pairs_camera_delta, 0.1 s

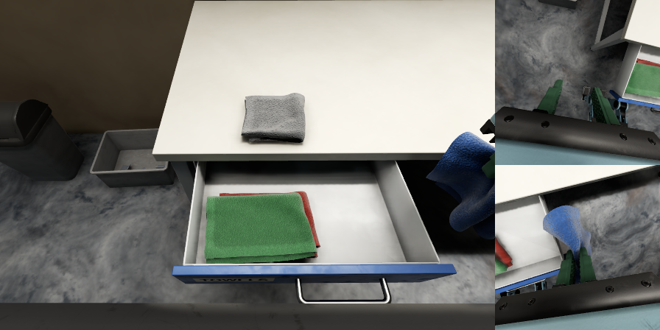R 384 5 354, 20 55 81, 98 -12 -17, 9. L -339 -12 264, 0 41 91, 100 1 0, 49. Base. Head 0 56. Camera 1201, 0 -56 -83

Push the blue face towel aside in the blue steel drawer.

R: position x=+7 y=+13 z=+19 rotation rx=-0.1 ry=+1.6 rz=-1.1 grip=-4 | L: position x=+0 y=+0 z=+0 | head pan=+0.1 tilt=+0.0
